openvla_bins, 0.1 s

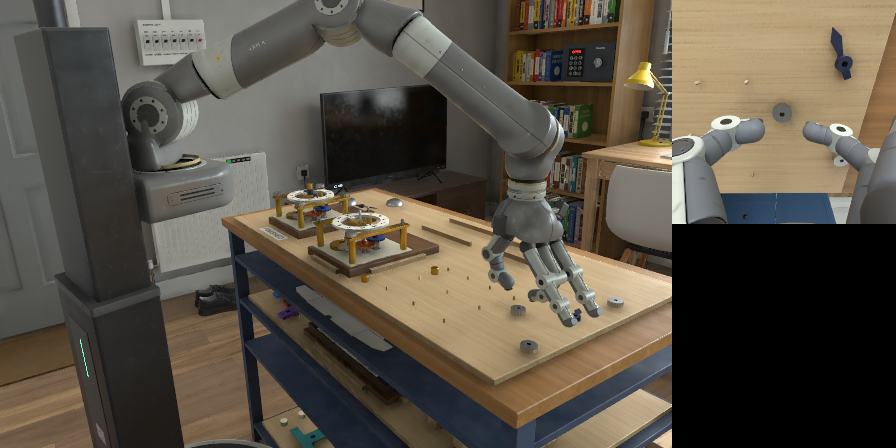R 324 121 927, 5 95 30, 46 24 -85, 39, tips 0 -32 158, 30 123 159, 0 30 160, -30 125 157. Base. Camera 461, -5 -95 -30

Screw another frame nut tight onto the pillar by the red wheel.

128 134 130 128 128 128 49 128 128 128 128 128 128 128 128 128 128 128 128 128 128 128
